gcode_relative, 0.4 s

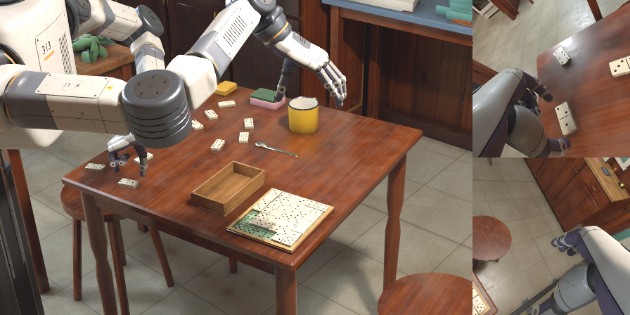R 624 17 375, 0 0 -100, 100 0 0, 96, tips 15 -12 123, 21 106 124, 4 106 125, -13 107 122, -28 104 102. L 157 265 48, -1 0 -100, 97 -22 -1, 38, tips 15 -11 124, 15 -83 126, 7 -44 74, -10 -40 66, -21 -39 60. Base. Camera 687 -1289 983, -14 86 -49, 99 13 -5

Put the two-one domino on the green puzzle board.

T2 G91 G1 X-5.3 Y0.8 Z-5.0 A0.2 B0.5 C-2.2 S38.0
